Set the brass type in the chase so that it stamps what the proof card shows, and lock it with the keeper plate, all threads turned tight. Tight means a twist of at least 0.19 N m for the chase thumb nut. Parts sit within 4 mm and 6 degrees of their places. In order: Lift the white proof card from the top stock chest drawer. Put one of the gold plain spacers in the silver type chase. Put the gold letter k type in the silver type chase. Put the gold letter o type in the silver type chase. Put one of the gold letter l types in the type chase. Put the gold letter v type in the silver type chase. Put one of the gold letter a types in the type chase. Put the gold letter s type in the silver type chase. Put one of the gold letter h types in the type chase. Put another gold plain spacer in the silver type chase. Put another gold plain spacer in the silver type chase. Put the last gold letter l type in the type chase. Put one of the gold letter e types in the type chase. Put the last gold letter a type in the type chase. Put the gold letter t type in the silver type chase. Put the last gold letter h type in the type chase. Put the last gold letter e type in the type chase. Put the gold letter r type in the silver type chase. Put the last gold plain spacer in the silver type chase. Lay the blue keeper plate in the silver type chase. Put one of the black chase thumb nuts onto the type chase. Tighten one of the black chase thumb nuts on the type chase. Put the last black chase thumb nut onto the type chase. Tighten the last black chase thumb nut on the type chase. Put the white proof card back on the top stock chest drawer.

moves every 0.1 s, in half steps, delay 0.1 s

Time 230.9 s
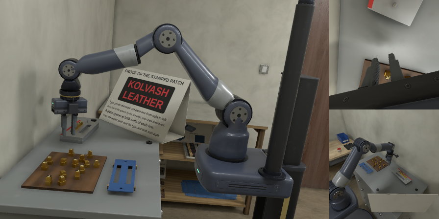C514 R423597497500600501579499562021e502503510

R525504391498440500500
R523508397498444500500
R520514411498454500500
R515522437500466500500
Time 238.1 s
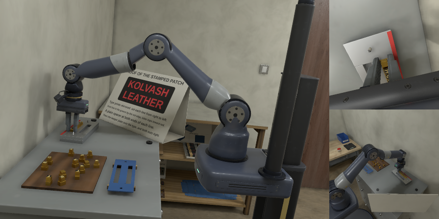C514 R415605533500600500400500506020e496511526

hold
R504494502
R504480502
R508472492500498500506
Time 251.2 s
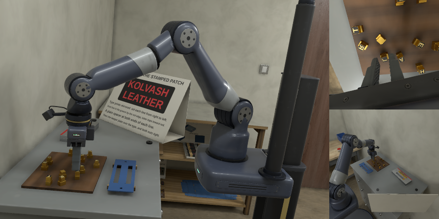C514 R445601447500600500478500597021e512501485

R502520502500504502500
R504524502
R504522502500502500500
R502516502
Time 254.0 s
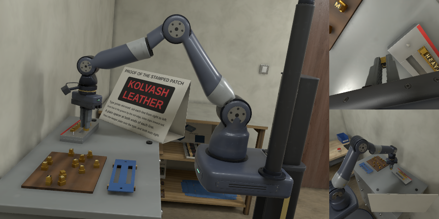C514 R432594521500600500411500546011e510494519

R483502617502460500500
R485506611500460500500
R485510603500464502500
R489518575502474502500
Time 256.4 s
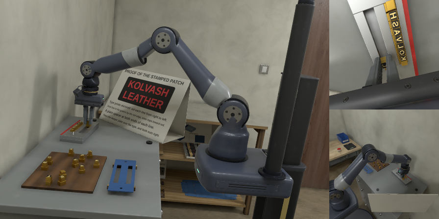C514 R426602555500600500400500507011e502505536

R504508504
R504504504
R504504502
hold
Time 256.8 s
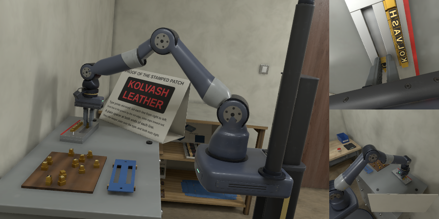C514 R426604555500600500400500507011e502506537

hold
hold
R504502500500500500510
R504502500500500500507
hold
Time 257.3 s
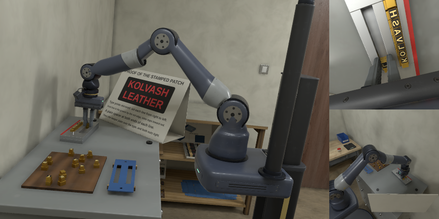C514 R426605555500600500400500507018e502506537

hold
R502492500
R502480500
R506472492500498500503
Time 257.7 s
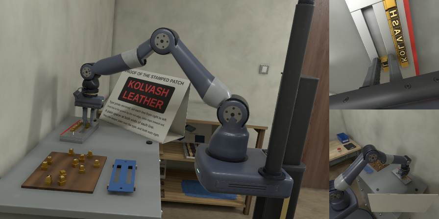C514 R426603556500600500400500507018e502506537

R513470473500496500500
R520476447500492500500
R526482417500486500500
R531490394500482500500
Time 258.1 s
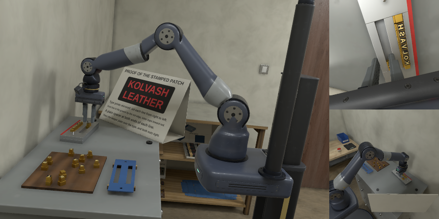C514 R428598547500600500400500502021e505501533

R537494382500482500500
R537498384500482500500
R535500382500482500500
R537502380498480500500
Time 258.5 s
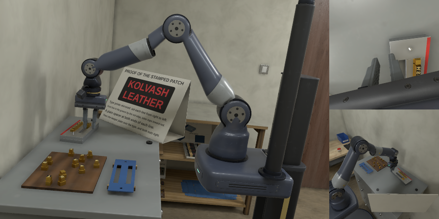C514 R435596522500600501401500488021e511494522

R537502382498480500500
R537504384498482500500
R533510388500484500500
R528516411500486498500
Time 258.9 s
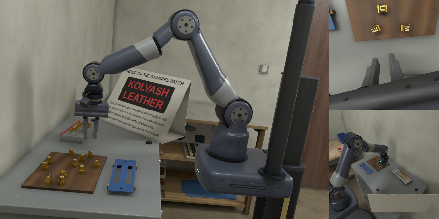C514 R442597496500600500403500474021e515491510

R521522437498490498500
R513518467498494500500
R507508488
hold
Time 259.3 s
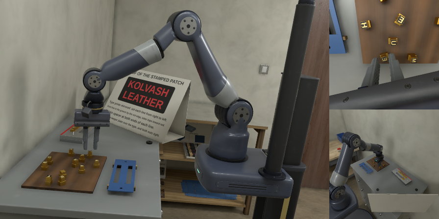C514 R446601484500600500405500467021e515492503

hold
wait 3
R502502504
hold
hold
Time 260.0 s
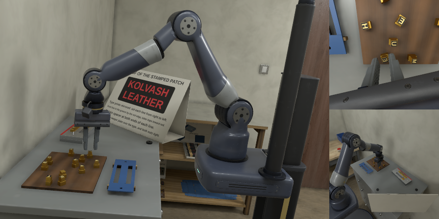C514 R446601484500600500405500467021e515492503

hold
R502510502500502500497
R502520502
R502524502
R502522502
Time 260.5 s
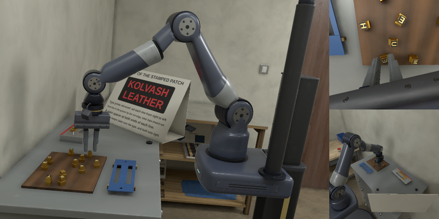C514 R446603484500600500405500468018e514493503

R504514502
R504508502500502500491
hold
R502502502500500502496
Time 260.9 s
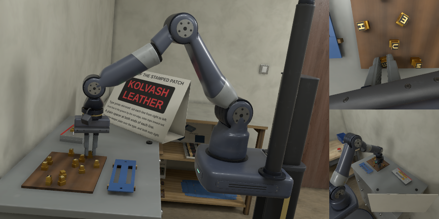C514 R446606484500600500405500469012e513494502

hold
R502500502500500500496
R502492502500500500504
R502480502
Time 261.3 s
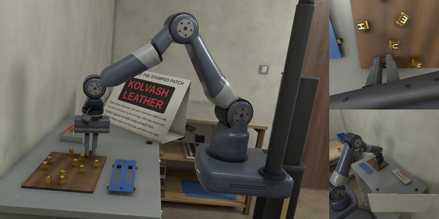C514 R446606484500600500405500469011e513494502

R504468500
R502460504
R497462518500502500500
R492472538500506500500
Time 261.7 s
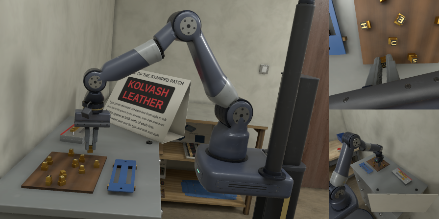C514 R446599484500600500405500469011e516491503

R483478567500510500500
R476484591500514500500
R471492605500518500500
R469498612500518500500
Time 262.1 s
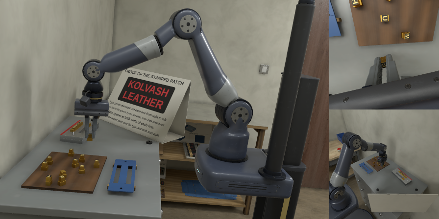C514 R442594498500600500403500476011e516490510

R467500614500518500500
R469500614500518500500
R469502614502518500500
R469502614502518502500
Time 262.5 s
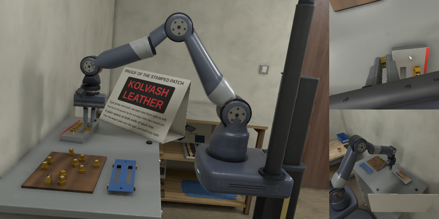C514 R434594522500600499401500490011e511493520

R471506607500518502500
R474510599500516500500
R481518575502512500500
R488520547502508502500
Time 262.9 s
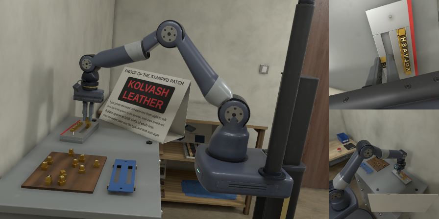C514 R427595545500600499400500503011e506500531

R495514522
hold
R504500500500500500500
hold
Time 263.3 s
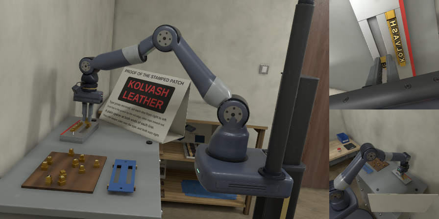C514 R425598552500600500400500507011e504503534

R504502500
R504508500
R504514500
R504518500
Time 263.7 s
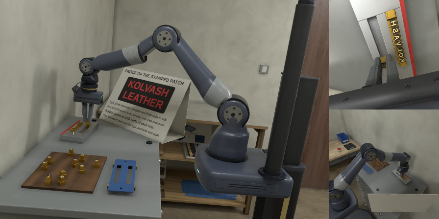C514 R425599552500600500400500507011e503503534

R504520500
R502518500
R502516500
R504512502
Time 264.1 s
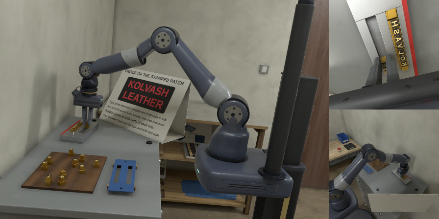C514 R425603552500600500400500507011e502505535

R504510504
R504506504
hold
hold
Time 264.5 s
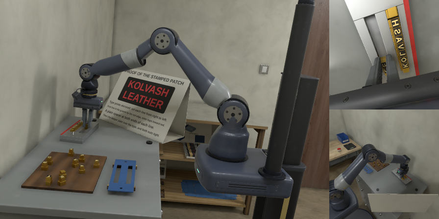C514 R425604552500600500400500507011e502505535

R502500502500500500510
R502500502500500500507
hold
R504502500
R504500500
R504488500
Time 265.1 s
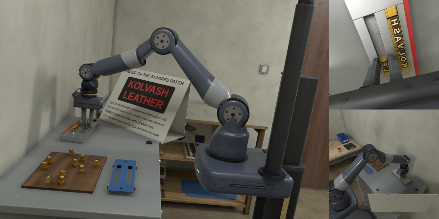C514 R425604553500600500400500507018e502506535

R504474498500502500503
R507470484500514500500
R512474463500530500500
R517480433500552500500
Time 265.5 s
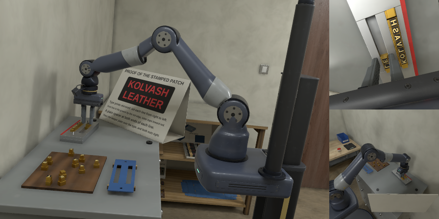C514 R426600551500600500401500511021e503503534

R522486409500574500500
R527492393498586500500
R529498387498590500500
R529500385498594500500
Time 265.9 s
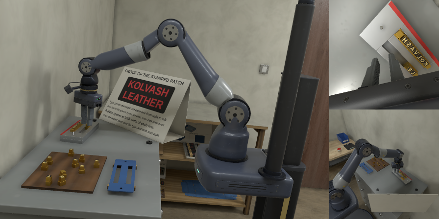C514 R430597533500600500419500558021e508497525

R527500387498594500500
R527500387498594498500
R527500387498592498500
R529502385498594500500
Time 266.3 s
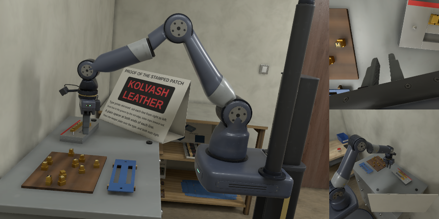C514 R435596508500600500476500597021e511494514

R529502387498596500500
R529502387498596500500
R529502387498594500500
R527506389498590500500
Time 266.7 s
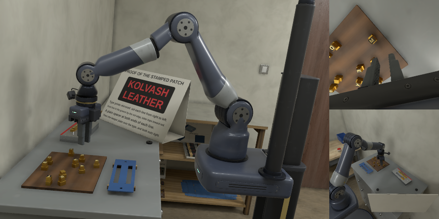C514 R441597482500600501545500589021e514493502

R524512403498582500500
R519518427498564500500
R514520453498542500500
R509516480498520500500
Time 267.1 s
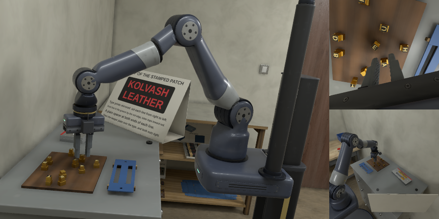C514 R445599461500600501588500548021e515496492

hold
hold
R502500502500500500500
R502500502
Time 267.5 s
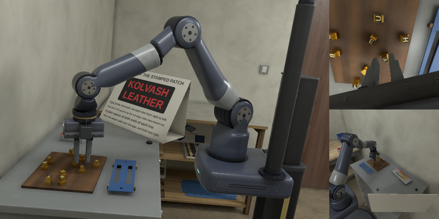C514 R446601458500600500592500540021e514497490

R504502502500500500497
R504510504
R504518504500502500500
R502524502
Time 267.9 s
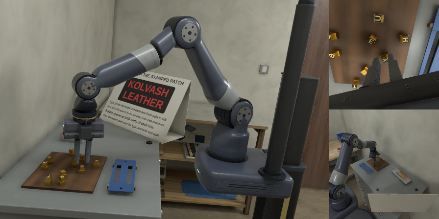C514 R446601458500600500592500540018e514497490

R502522502
R502514502
R504506502500500500491
R504502502
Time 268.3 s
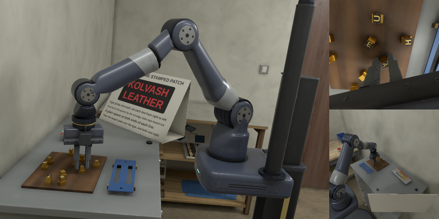C514 R446606458500600500592500539018e512499489

hold
R502502502498500500496
hold
R502500504500500500496
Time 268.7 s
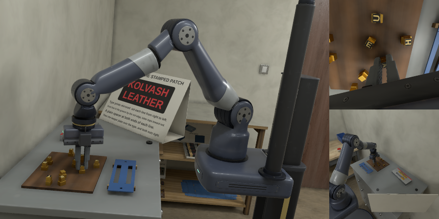C514 R446606458500600500592500539011e512499489

R502500504500500500504
R504492502
R504480502
R502468502
R502460504500498500500
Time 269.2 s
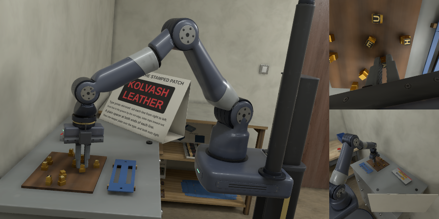C514 R446604458500600500592500539011e513498490

R501462518500486500500
R494470538500470502500
R487480567500448500500
R482484589502426500500
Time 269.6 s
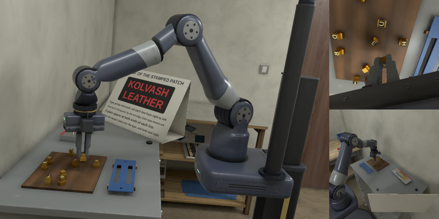C514 R445596462500600500587500549011e515495493

R479490603502414500500
R477496611500408500500
R477500613500406500500
R477500611502406502500
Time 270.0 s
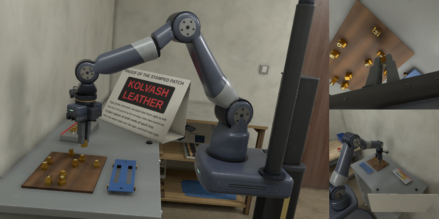C514 R440594483501600500542500591011e514493503

R477500613502404502500
R477500611500406500500
R477502611500406500500
R477502613502404502500
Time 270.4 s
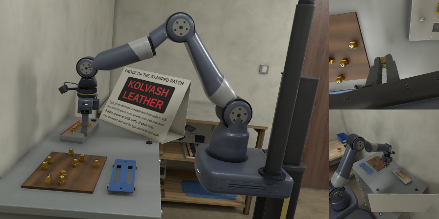C514 R435594507500600500473501596011e512493514

R479502611502406502500
R477502613502406502500
R479506605502410500500
R480510597502416500500
